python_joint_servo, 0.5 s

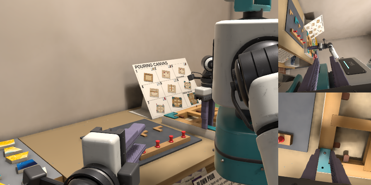R joints 76 119 -98 136 -100 71 49, 196 -451 51, 1 0 -100, -51 -86 0, 27. L joints -17 36 33 117 137 -97 -155, 270 227 250, 0 -100 0, 1 0 100, 30. Torso joints 355. Base. Camera 104 704 458, 31 -92 -23, -95 -32 -2
right.servo_j([1.334, 2.082, -1.715, 2.377, -1.749, 1.238, 0.848])
right.gripper.move(0.027)
left.servo_j([-0.301, 0.633, 0.577, 2.042, 2.397, -1.693, -2.711])
left.gripper.move(0.030)
torso.move(0.355)
base.move(0.000, 0.000, 0.000)

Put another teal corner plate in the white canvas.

right.servo_j([1.334, 2.088, -1.710, 2.383, -1.747, 1.241, 0.849])
right.gripper.move(0.038)
